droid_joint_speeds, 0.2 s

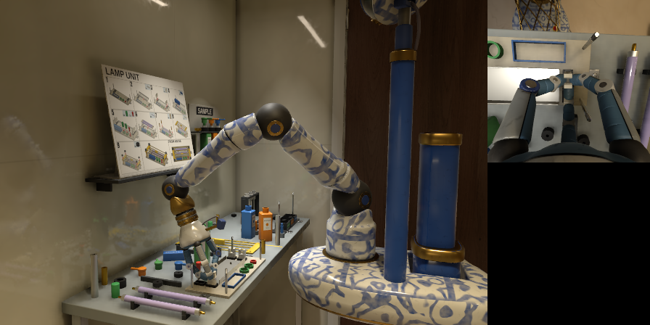R joints -50 45 -33 94 33 74 -59, 408 227 40, -41 1 -91, 43 88 -18, 7, tips 0 -13 145, 10 4 145, -9 5 144. Torso joints 527. Base. Camera -36 1140 430, 35 -93 -8, -94 -35 0

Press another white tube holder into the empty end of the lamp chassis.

[-0.01, -0.05, -0.01, 0.02, -0.03, 0.02, 0.01, 0.96, 0.000, -0.005, 0.005, 0.000, 0.000, 0.000, 0.000, 0.000, 0.005, -0.001, 0.000, 0.000, 0.00]
